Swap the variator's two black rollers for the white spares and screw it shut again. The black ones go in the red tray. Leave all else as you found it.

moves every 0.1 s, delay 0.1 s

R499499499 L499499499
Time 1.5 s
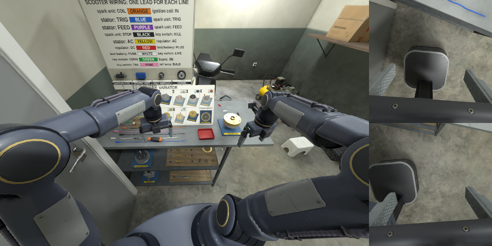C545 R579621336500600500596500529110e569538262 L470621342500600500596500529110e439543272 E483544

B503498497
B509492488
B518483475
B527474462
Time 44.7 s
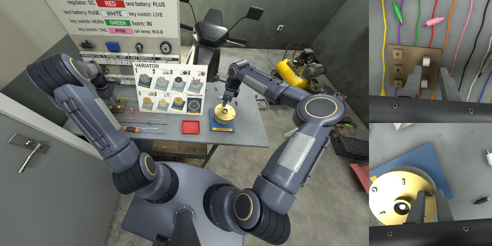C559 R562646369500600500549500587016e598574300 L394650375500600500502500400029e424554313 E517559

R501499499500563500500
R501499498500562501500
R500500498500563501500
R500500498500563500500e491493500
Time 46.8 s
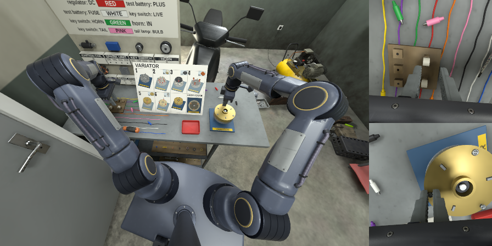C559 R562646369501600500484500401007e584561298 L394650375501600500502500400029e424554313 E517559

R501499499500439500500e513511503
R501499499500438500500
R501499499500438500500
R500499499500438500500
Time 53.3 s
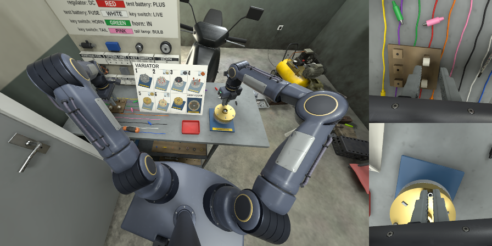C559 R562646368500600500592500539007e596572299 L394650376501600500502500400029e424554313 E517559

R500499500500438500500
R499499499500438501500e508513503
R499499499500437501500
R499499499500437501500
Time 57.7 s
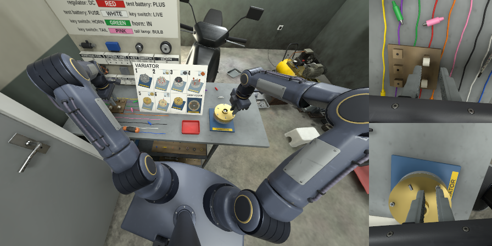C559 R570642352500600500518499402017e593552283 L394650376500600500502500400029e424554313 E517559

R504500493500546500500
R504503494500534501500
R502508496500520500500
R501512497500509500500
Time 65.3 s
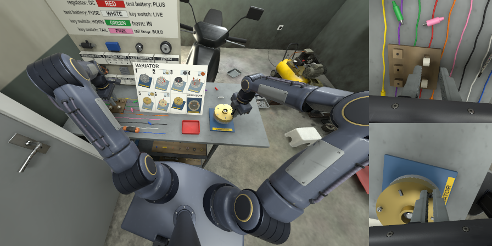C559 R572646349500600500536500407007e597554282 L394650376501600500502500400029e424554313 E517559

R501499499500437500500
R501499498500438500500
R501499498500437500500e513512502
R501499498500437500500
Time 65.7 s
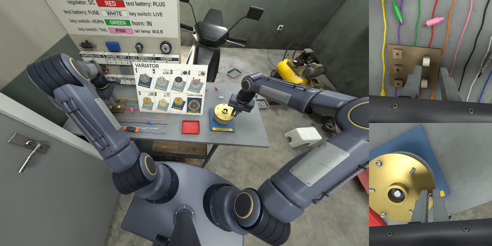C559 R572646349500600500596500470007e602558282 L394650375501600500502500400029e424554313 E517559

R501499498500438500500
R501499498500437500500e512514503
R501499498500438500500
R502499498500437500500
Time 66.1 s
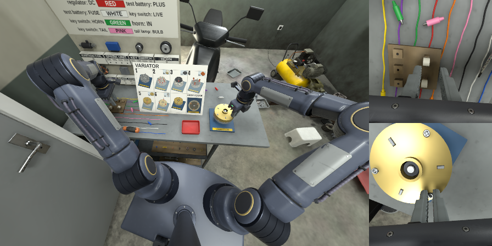C559 R572646348500600500588500547007e608563282 L394650375501600500502500400029e424554313 E517559

R502499499500437499500e511516503
R502499499500439499500
R502499499500438500500
R502499499500437500500e509515503
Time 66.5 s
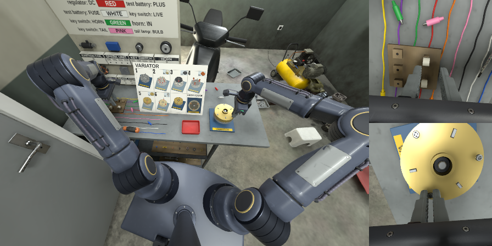C559 R572646348500600500507500600007e612569283 L394650375501600500502500400029e424554313 E517559

R502499499501438500500
R502499499501438500500
R502499499501438500500e507515503
R502499499500441499510
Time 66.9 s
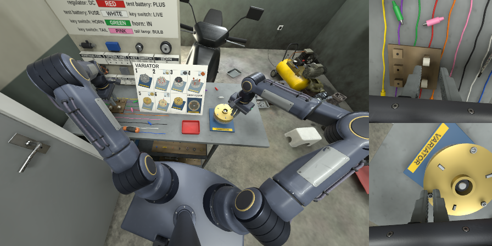C559 R572646348499600500426500568007e616575284 L394650376501600500502500400029e424554313 E517559

R502499499500462500509
R501499499500485500500
hold
hold
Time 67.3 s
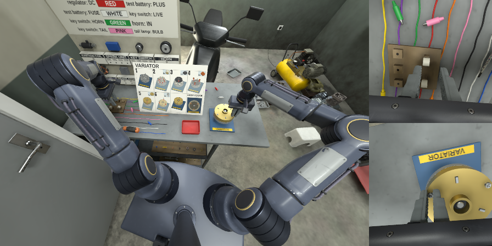C559 R572646348500600500402500518014e617579285 L394650376501600500502500400029e424554313 E517559

hold
R500499499501504500500
R500499499501525500500e498496500
R501498499500548500500
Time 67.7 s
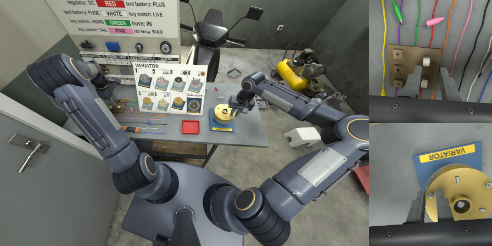C559 R572646348500600500402500518016e617578285 L393650376500600500502500400029e424554313 E517559

R500498499500560500500
R500498499500562500500e492487499
R500499498500563500500
R501500499500563500500
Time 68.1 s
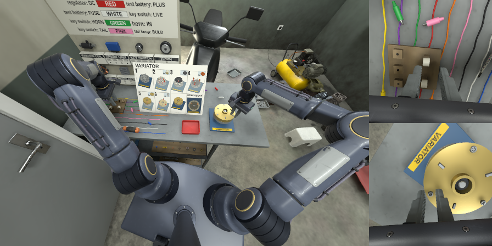C559 R572646349500600500443500582016e615573284 L394651376500600500502500400029e424554313 E517559

R500499499500563500500e491488499
R500499499500562500500
R500499499500562500500
R501499499501562500500e490487499
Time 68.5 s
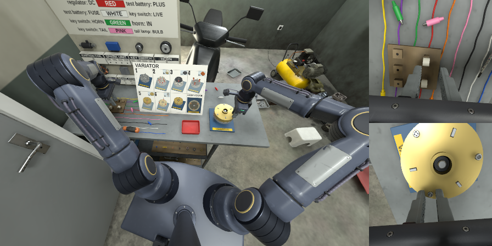C559 R572646348500600500529500596016e611567283 L393650375500600500502500400029e424554313 E517559

R501499499500562500500
R501499498500562500500
R500499499500564500500e489489499
R500499498500563500500
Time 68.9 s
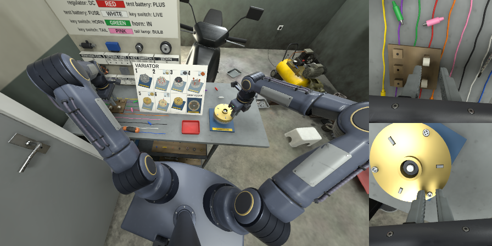C559 R572646349500600500593500537016e606562282 L393650376500600500502500400029e424554313 E517559

R500500499500562500500
R501499499501563500500
R501499499501563500500e489491499
R501499498500563500500
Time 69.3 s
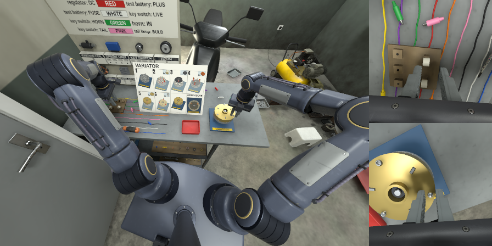C559 R572646349500600500592499460016e601557282 L394650376500600500502500400029e424554313 E517559

R500500499500562500500
R500500499500561500500
R500501499501562500500e488493501
R501500499501559500484
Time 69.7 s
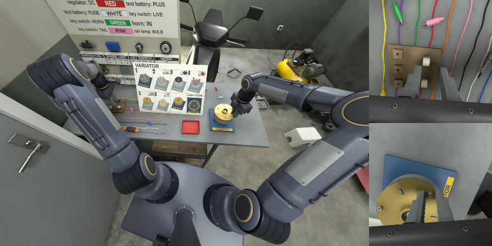C559 R572646349500600500526500403016e595553282 L394650376500600500502500400029e424554313 E517559

R501500499500537500500
R501500499500514500500
hold
hold
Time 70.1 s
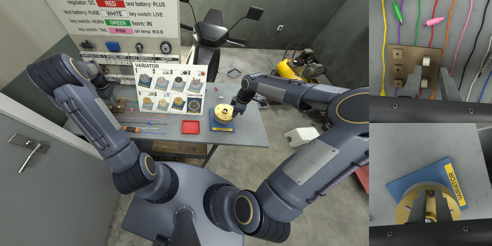C559 R572646348500600499460500408008e592551282 L394650376500600500502500400029e424554313 E517559

hold
hold
hold
R501500499500475500500
R501499499500450500500
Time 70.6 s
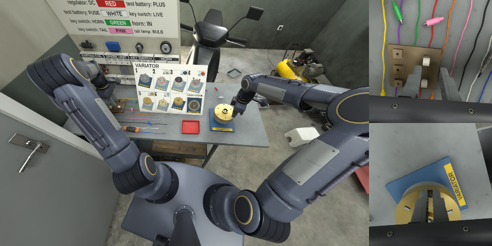C559 R572646349500600500463500407007e592551282 L394650376501600500502500400029e424554314 E517559

R501499499500438500500e516510501
R501499499500437500500
R501499499500438501500
R501499499500437500500
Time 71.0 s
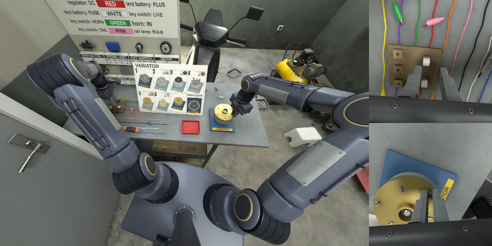C559 R572646349500600500548500412007e597554282 L394650376500600500502500400029e424554313 E517559

R501499499500439500500e514513502
R501499499500439500500
R501499499500438500500
R501499499500438500500e513513502
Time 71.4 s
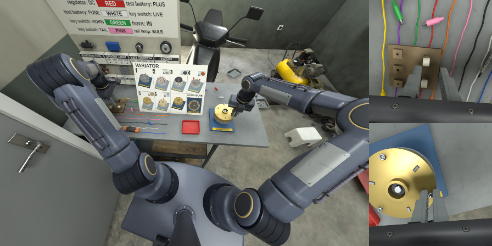C559 R572646349500600500598500482007e603559282 L394650375501600500502500400029e424554313 E517559

R501499499500438500500
R501499499500438500500
R502499499500438500500e512514502
R502499499500437500500
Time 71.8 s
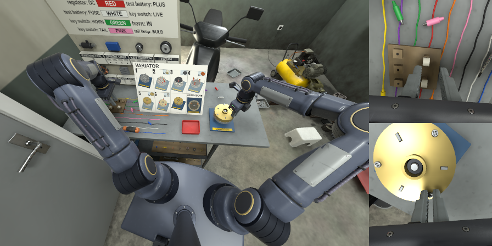C559 R572646349500600500575500566007e607563283 L394650376501600500502500400029e424554313 E517559

R502499499500437500500
R502499499501438500500e510515502
R502499499501439500500
R502499499500439500500
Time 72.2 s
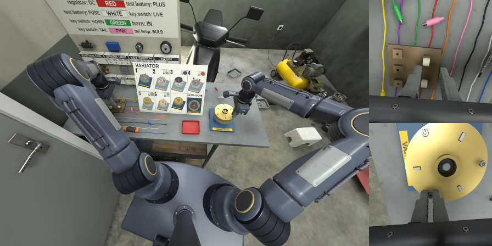C559 R572646348500600500494500600007e612569283 L394650375501600500502500400029e424554313 E517559

R502499499500439500500e508515504
R502499499500439500500
R501499499501438500500
R501499499501441499510e506514503
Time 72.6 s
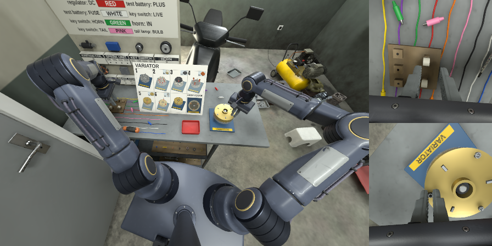C559 R572646348499600499419500559007e616575284 L394650376500600500502500400029e424554313 E517559

R502499499501462500509
R501499499500486500500
hold
R500499499500504500500
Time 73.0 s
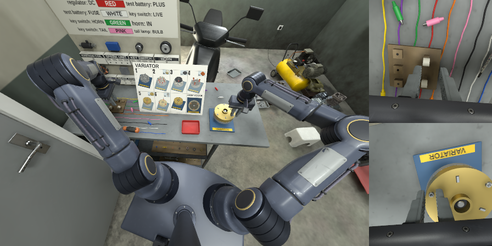C559 R572646349500600500402500517017e617579285 L393650376500600500502500400029e424554313 E517559

R500499499500525500500
R500498499500548500500
R500498499500560500500e494487498
R501499499500562500500
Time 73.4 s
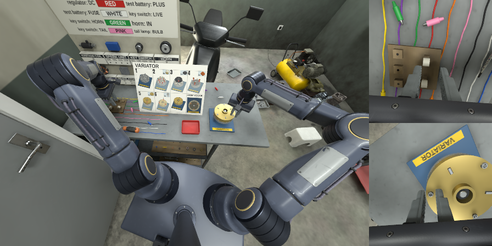C559 R572646349500600500419500558016e616576285 L393650376500600500502500400029e424554313 E517559

R500499499500563500500
R500499498500562500500e492487498
R500499498501563500500
R501500499500563500500
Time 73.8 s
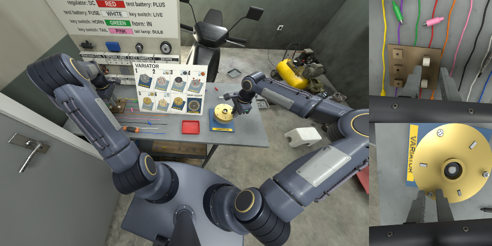C559 R572646348500600500495500600016e613570284 L394651376500600500502500400029e424554313 E517559

R500499499500562500500e490489500
R500499499500562500500
R500500498500562500500
R501499499500563500500e489488499
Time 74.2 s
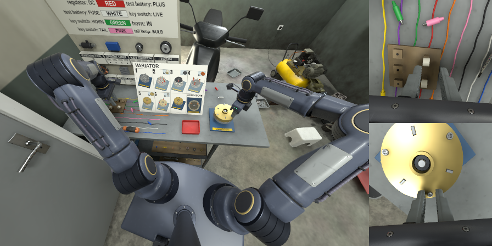C559 R572645349500600500575500566016e609565283 L393650375500600500502500400029e424554313 E517559

R500499499500563500500
R501499499500562500500
R500500499500562500500e489490500
R501499499500562500500
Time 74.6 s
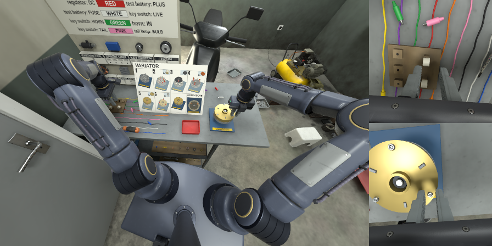C559 R572646349500600500598500481016e603559282 L394650376500600500502500400029e424554313 E517559

R501499499501562500500
R500499499501562500500
R500500498500562500500e489492500
R500501498500562500500
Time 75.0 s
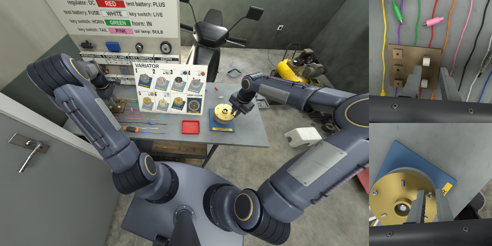C559 R572646349500600500547500412016e598554282 L394650376500600500502500400029e424554313 E517559

R501501499500562500500
R501500499500557500484
R501500499501536500500
R500500499501514500500
